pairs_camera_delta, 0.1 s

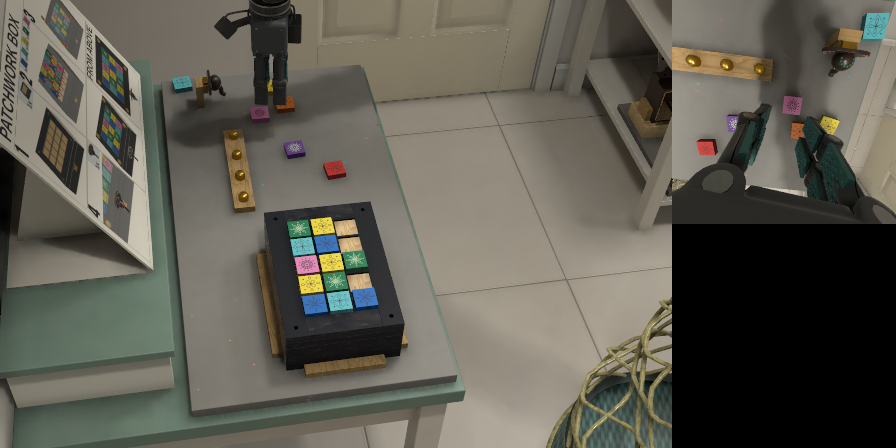R -107 -230 1589, -3 68 73, 0 -73 68, 44. Camera 1916, 3 -68 -74

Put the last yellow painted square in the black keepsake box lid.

position x=-17 y=-28 z=+38 rotation rx=+0.5 ry=+1.1 rz=+1.1
